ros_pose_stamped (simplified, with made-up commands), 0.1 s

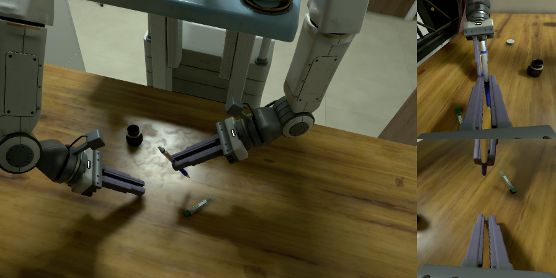R 737 13 779, -30 68 -67, 91 41 0, 7. L 691 86 841, 36 -81 -45, -91 -41 0, 9. Camera 1060 186 1386, -63 -8 -77, -22 97 9
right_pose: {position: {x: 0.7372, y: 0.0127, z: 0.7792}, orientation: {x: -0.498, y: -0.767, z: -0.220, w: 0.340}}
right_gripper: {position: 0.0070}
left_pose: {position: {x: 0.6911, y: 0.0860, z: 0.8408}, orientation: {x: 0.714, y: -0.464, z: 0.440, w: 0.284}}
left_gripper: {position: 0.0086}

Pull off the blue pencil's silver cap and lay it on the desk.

right_pose: {position: {x: 0.7377, y: 0.0124, z: 0.7675}, orientation: {x: -0.497, y: -0.767, z: -0.222, w: 0.340}}
right_gripper: {position: 0.0000}
left_pose: {position: {x: 0.6910, y: 0.0860, z: 0.8408}, orientation: {x: 0.714, y: -0.464, z: 0.440, w: 0.284}}
left_gripper: {position: 0.0000}
